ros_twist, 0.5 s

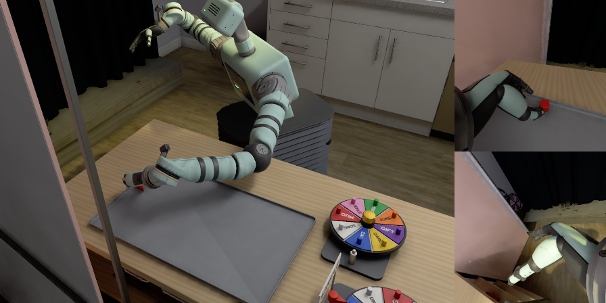R 470 -287 211, 61 68 -42, 58 -74 -34, 81, tips 13 -10 103, 18 89 104, 3 90 105. L 672 340 50, -18 -65 -74, -97 25 1, 22, tips 13 -15 104, 13 -63 105, 5 -36 63. Base. Camera 824 1358 881, -33 -74 -59, -91 42 -2

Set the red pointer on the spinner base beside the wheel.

right_twist: {linear: {x: 0.000, y: 0.000, z: 0.000}, angular: {x: 0.00, y: 0.00, z: 0.00}}
right_gripper: {position: 0.081}
right_thumb: {thumb_x: 0.000, thumb_y: 0.000, thumb_z: 0.000}
right_index: {index_x: 0.000, index_y: 0.000, index_z: 0.000}
right_middle: {middle_x: 0.000, middle_y: 0.000, middle_z: 0.000}
left_twist: {linear: {x: 0.002, y: -0.008, z: -0.015}, angular: {x: 0.00, y: 0.00, z: 0.00}}
left_gripper: {position: 0.022}
left_thumb: {thumb_x: 0.000, thumb_y: 0.000, thumb_z: 0.000}
left_index: {index_x: 0.000, index_y: 0.000, index_z: 0.000}
left_middle: {middle_x: 0.000, middle_y: 0.000, middle_z: 0.000}
cmd_vel: {linear: {x: 0.000, y: 0.000}, angular: {z: 0.000}}
